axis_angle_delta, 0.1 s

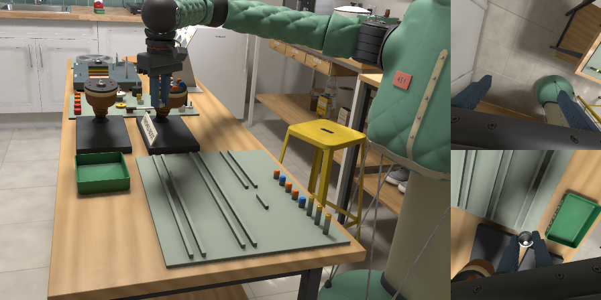R 797 -212 988, 0 0 -100, 90 44 0, 22. L 564 563 1157, 0 0 -100, 0 -100 0, 110. Base. Camera 1142 788 1306, -44 -81 -39, -89 45 7

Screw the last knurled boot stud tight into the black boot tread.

right position: 2.2 -5.3 2.3; rotation: 0.00 0.00 1.00 17.5; gripper: 1.4
left position: 0.0 0.0 -0.1; rotation: 0.86 0.50 -0.09 0.1
